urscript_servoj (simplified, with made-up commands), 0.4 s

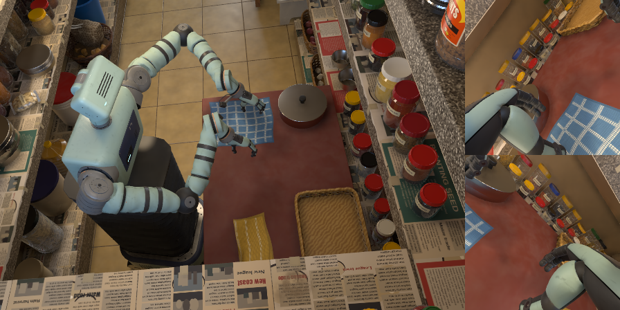R joints 66 0 -49 87 63 -137 118, 484 94 927, 0 -7 -100, 100 -3 0, 57, tips 13 5 104, 18 74 105, 4 74 105. L joints 49 80 -49 121 70 -76 79, 494 298 927, 1 7 -100, -100 4 -1, 57, tips 13 -4 105, 18 -74 105, 4 -74 105. Torso joints 241. Base. Camera 702 -716 2270, -16 50 -85, 98 14 -11
right: servoj([1.1586, 0.0062, -0.8628, 1.5227, 1.0970, -2.3850, 2.0622])
right: rq_move(75)
right: set_thumb([0.013, 0.005, 0.104])
right: set_index([0.018, 0.074, 0.105])
right: set_middle([0.004, 0.074, 0.105])
left: servoj([0.8639, 1.3979, -0.8490, 2.1156, 1.2200, -1.3308, 1.3835])
left: rq_move(73)
left: set_thumb([0.013, -0.004, 0.105])
left: set_index([0.018, -0.074, 0.105])
left: set_middle([0.004, -0.074, 0.105])
set_torso([0.241])
set_base([0.000, 0.000, 0.0000])

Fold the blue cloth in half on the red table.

right: servoj([1.1519, 0.0140, -0.8596, 1.5364, 1.0997, -2.3890, 2.0627])
right: rq_move(73)
right: set_thumb([0.013, 0.004, 0.104])
right: set_middle([0.004, 0.075, 0.105])
left: servoj([0.8715, 1.3904, -0.8517, 2.1192, 1.2220, -1.3469, 1.3938])
left: rq_move(72)
left: set_middle([0.004, -0.075, 0.106])
set_base([-0.006, 0.035, 0.1658])
